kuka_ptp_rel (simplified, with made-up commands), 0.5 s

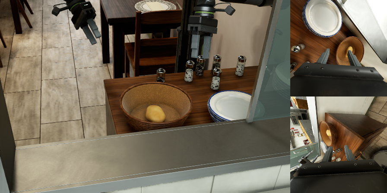R joints 50 -16 53 41 -81 22, 606 164 182, -2 77 -64, 1 -64 -77, 39. L joints -3 68 119 44 -88 -55, 426 517 205, 33 31 -89, 92 11 37, 60. Torso joints 945. Camera 1257 1207 750, -54 -63 -56, -77 64 3

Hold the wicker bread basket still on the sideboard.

R: PTP_REL {A1 -0.03, A2 0.00, A3 0.07, A4 0.00, A5 -0.03, A6 0.01}
L: PTP_REL {A1 -0.14, A2 0.32, A3 -5.26, A4 -1.46, A5 10.29, A6 -21.18}
